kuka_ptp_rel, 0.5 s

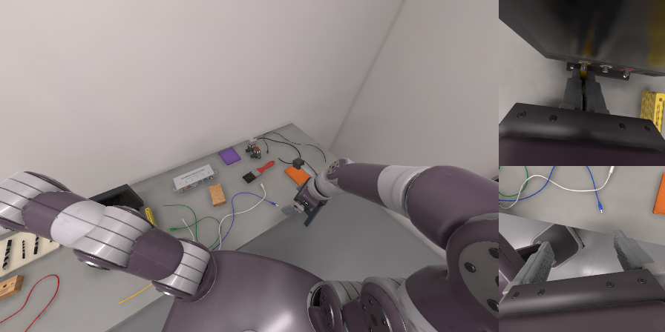R joints -11 -3 -2 139 31 35 102, 329 -65 242, 18 34 -92, 90 -43 1, 94. L joints 86 38 19 101 100 22 41, 171 657 45, 38 37 -84, 69 -73 -1, 10. Torso joints 690. Base. Camera 20 22 743, 64 14 -75, 22 -98 0

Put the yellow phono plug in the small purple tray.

R: PTP_REL {A1 -0.32, A2 0.22, A3 -0.03, A4 -0.21, A5 -0.21, A6 -0.07, A7 0.47}
L: PTP_REL {A1 3.03, A2 -6.65, A3 -5.74, A4 8.96, A5 -11.63, A6 0.83, A7 9.51}
L: GRIP(0.4)
